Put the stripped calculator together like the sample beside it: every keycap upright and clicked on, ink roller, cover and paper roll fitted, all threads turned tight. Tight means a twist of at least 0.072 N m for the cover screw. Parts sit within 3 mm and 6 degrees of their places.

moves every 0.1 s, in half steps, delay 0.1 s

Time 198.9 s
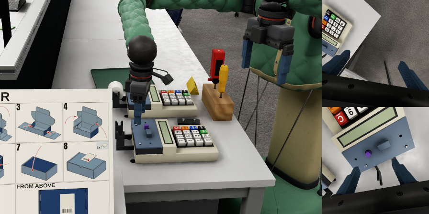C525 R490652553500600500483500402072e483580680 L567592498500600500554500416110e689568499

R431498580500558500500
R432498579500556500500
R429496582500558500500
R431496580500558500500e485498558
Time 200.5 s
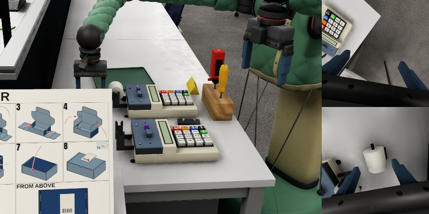C525 R447659602500600500400500490072e472582725 L567592497500600500554500416110e689569499

R500506503
R501518501
R501536501
R500548503e501526479
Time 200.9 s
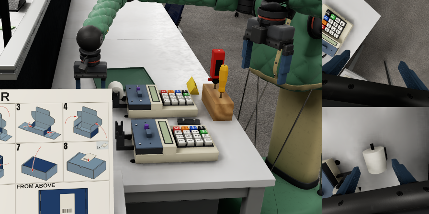C525 R447661602500600500400500490072e472583725 L567592498500600500554500416110e689569499

R501552504
R501542501
R500526503
R500506503
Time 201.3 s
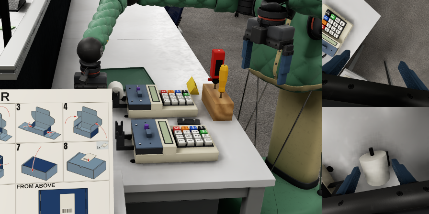C525 R447672602500600500400500490072e472587723 L567592497500600500554500416110e689570499

hold
R503498503500500500460
R501498501500500500460
R501498501500500500460
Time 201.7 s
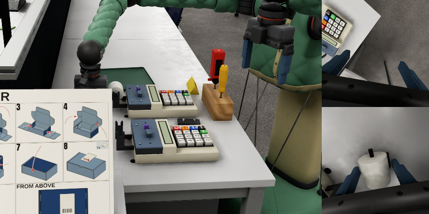C525 R447673602500600500400500490072e472588723 L567592498500600500554500416110e689570499

R500496503500500500460
R500492503500500500490
R500470503500500500490
R501440501500500500490
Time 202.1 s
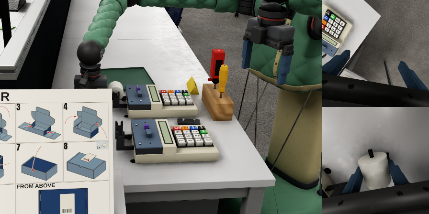C525 R447673602500600500400500490055e472588723 L567592498500600500554500416110e689570499

R507412493
R515400476
R527410451500498500500
R538432431e511472422
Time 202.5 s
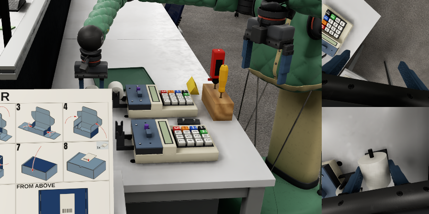C525 R448657599500600500400500490055e473580722 L567592498500600500554500416110e689570499

R547456414500498500500
R549476409
R554492404500498500500
R554494404499498501500
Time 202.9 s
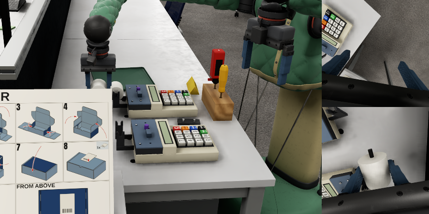C525 R456647584500600500401500489055e475575706 L567592497500600500554500416110e689569499

R554496407499498501500
R554498407
R551500407499498501500
R548506413
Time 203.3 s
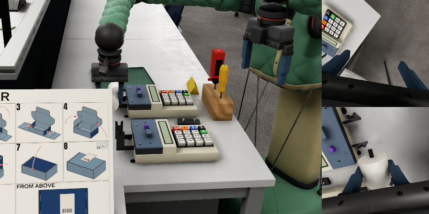C525 R468647560500600501401500488055e481577686 L567592498500600500554500416110e689569499

R537514436
R522518463
R511512486
hold
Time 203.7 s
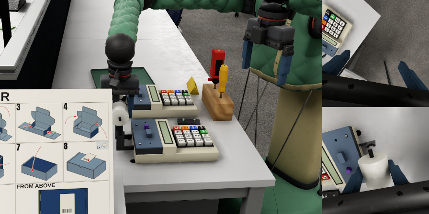C525 R476650545500600501401500487055e487580672 L567592497500600500554500416110e689569499

R501496504499498499500
R501494501
R501496501500500500500
hold
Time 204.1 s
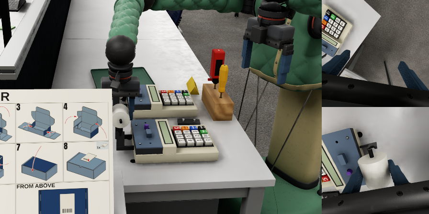C525 R477651545500600500401500486055e487580671 L567592498500600500554500416110e689569499

R500500503
R500506503
R501514501
R501522501
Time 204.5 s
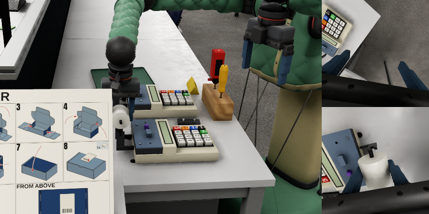C525 R477652545500600500401500486055e487581671 L567592497500600500554500416110e689569499

R500528503e511520477
R500530503e511522477
R500526503
R501520504
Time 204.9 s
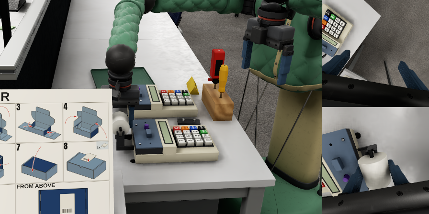C525 R477658544500600500401500486055e488583670 L567592498500600500554500416110e689570499

R501518504
R500514503
R501506501
hold
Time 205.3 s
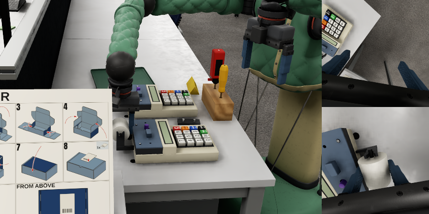C525 R477663545500600500401500486055e488585670 L567592498500600500554500416110e689570499

hold
R500502503500500500512
hold
hold
hold
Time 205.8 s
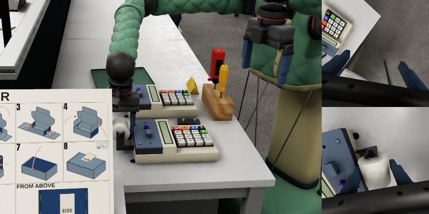C525 R476663545500600500401500486066e488585670 L567592498500600500554500416110e689570499

R503484503
R503458503
R506428506500502500500
R507408513500508500500
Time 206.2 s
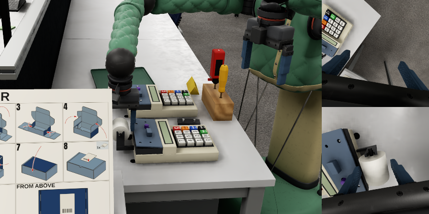C525 R476658544500600500401500486067e488584670 L567592497500600500554500416110e689570499

R517412531500514500500
R532434556500520500500
R545458577500524500460
R552480587499524499460
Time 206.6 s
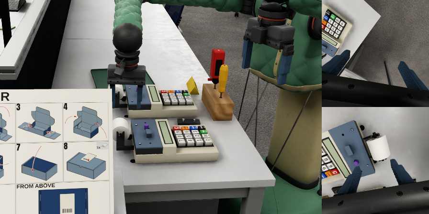C525 R482642553499600500400499498067e485574678 L567592498500600500554500416110e689570499

R558492590500524497460
R564498587501524499468e481490560
R569498581501524499500e487488548
R576498577501524499500e489490543
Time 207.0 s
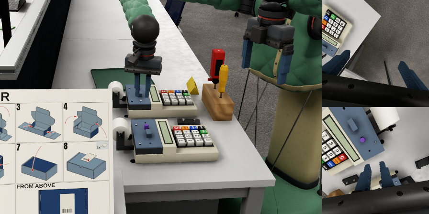C525 R494641571499600500401499516020e479569694 L567592498500600500554500416110e689570499

R583498569501524499500
R587498562501524499500
R590504557501524499500
R590516551501524499500
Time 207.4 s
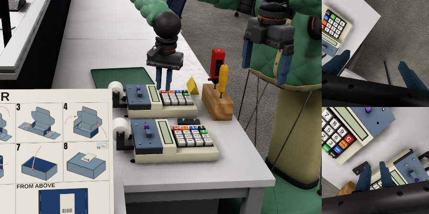C525 R512641584499600500406500533020e477565704 L567592498500600500554500416110e689570499

R581538543500524500500e498514493
R560564533500524500500e498528484
R541584523500524497500e498542479
R526594517500524497500e495558482
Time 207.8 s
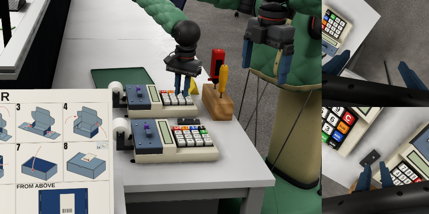C525 R527652592499600500413499550020e477567705 L567592498500600500554500416110e689570499

R513582510500520500500e498552479
R506560506500514500500
R503534503500508500500
R501512501
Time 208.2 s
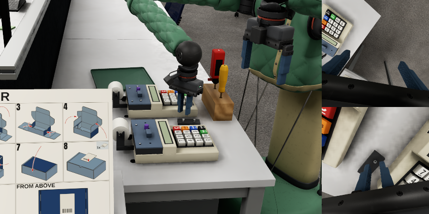C525 R530668594500600501420500561020e476575702 L566592498500600500554500416110e689570499

hold
R500498503
hold
hold
R500506503
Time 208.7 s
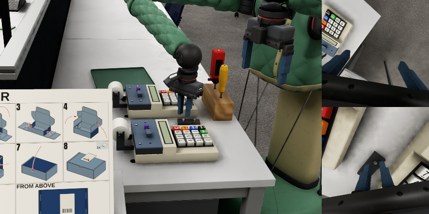C525 R530669593500600501421500561020e476577702 L567592498500600500554500416110e689570499

R500516503
R500522503
R501520501
R501510501
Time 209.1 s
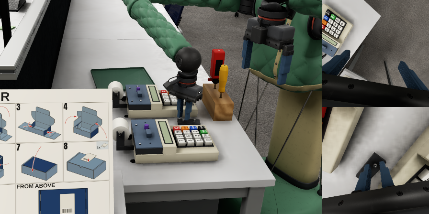C525 R529673594500600501421500561020e476579701 L567592498500600500554500416110e689570499

R501502501
hold
R500498503499502499480
hold
R500498503500500500500
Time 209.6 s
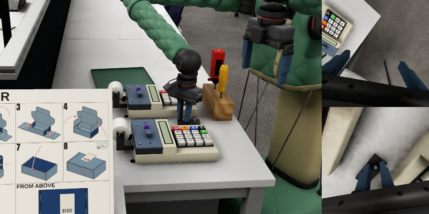C525 R530674593500600500421500561020e476580701 L567592498500600500554500416110e689570499

hold
hold
hold
R501482501
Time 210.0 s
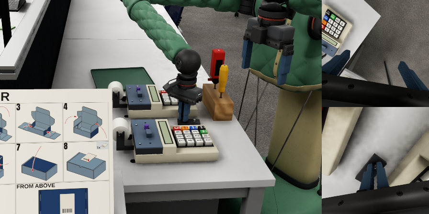C525 R529674593500600500421500561008e476580701 L567592498500600500554500416110e689570499

R500454500
R494428489
R485412472e508456486
R476416447e514464466
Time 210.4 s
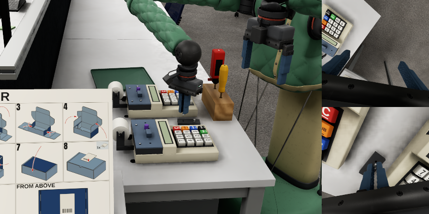C525 R529664592500600500421500561008e476576702 L567592498500600500554500416110e689570499

R465434424e518482447
R457462409e520502433
R453480402
R456492402
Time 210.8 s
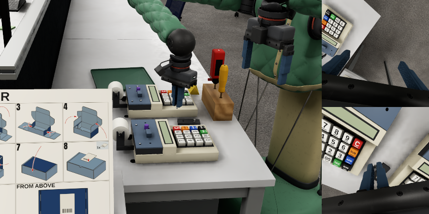C525 R521652575501600501421500561008e480570693 L567592497500600500554500416110e689570499

R455494400
R453496402
R453500402
R456502402
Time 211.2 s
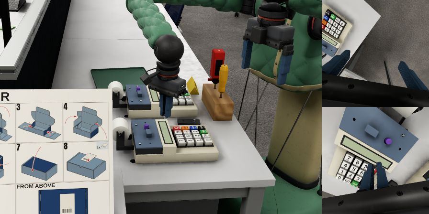C525 R510652553501600501421500561008e485573677 L567592498500600500554500416110e689570499

R457506403
R463512420
R474518447
R485516472
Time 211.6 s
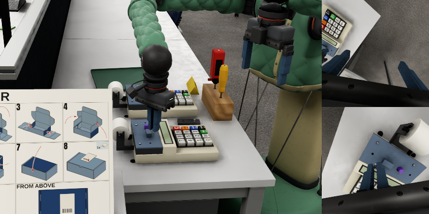C525 R502654534501600501421500561008e494578661 L567592497500600500554500416110e689570499

R494510492
R499500501
hold
hold
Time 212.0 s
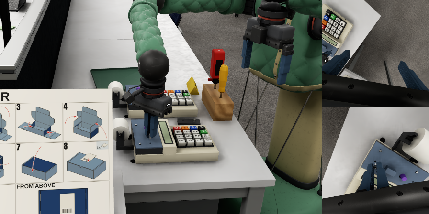C525 R500656531500600500421500561008e496580657 L567592498500600500554500416110e689570499

R501506501
R501516501
R500516503499500501500
R500512503
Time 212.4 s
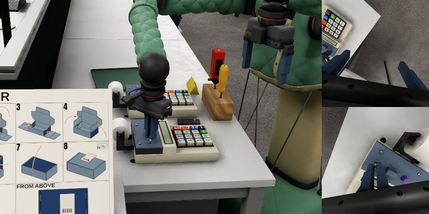C525 R500659531500600501421500561008e496581657 L567592497500600500554500416110e689570499

R500510503
R501510501
R501508501
R501508504
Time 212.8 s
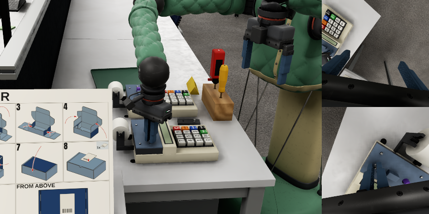C525 R500661531500600500421500561008e496583657 L567592498500600500554500416110e689570499

hold
hold
R501500504500500500510
R501500504501500499508
hold
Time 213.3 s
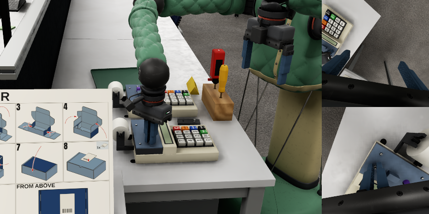C525 R500662531499600500421500561008e496583657 L567592498500600500554500416110e689570499

R501500504500500500500
hold
hold
hold
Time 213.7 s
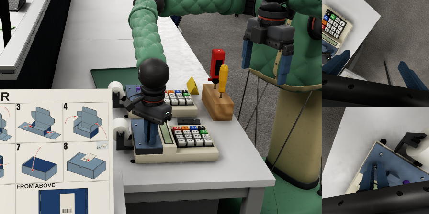C525 R500662531500600500421500561016e496584657 L567592498500600500554500416110e689570499

hold
R501492501
R504472507500504500500
R510452518500508500504
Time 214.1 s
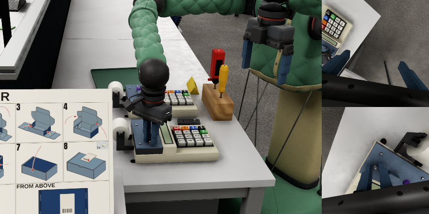C525 R500662531500600500421500561016e496584657 L567592498500600500554500416110e689570499

R526452545500514500500e488470521
R544466573500520500500
R552482587500524500500
R554492591500524500500
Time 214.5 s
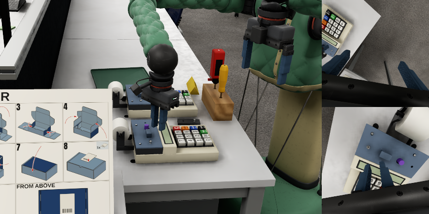C525 R507654542499600500429500570020e492576665 L567592498500600500554500416110e689569499

R557498594501524499500
R557498591500524497500
R557498594500526497500
R558496595501526499500
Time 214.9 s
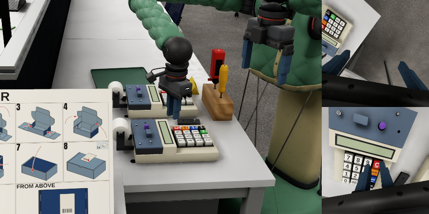C525 R519654561500600499443500582020e485571679 L567592497500600500554500416110e689570499

R557496594501524499500
R558498592501524499500e485490544
R555504592501526499500e489490537
R554514588501526499500
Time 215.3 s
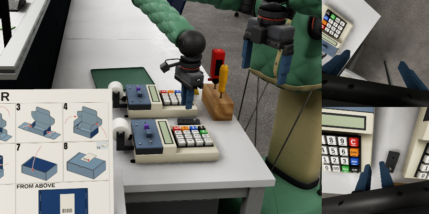C525 R531654580500600499459500591020e481567691 L567592498500600500554500416110e689570499

R544540570500524500500
R531566549500522500500
R516564527501516499500
R507548513501512499500
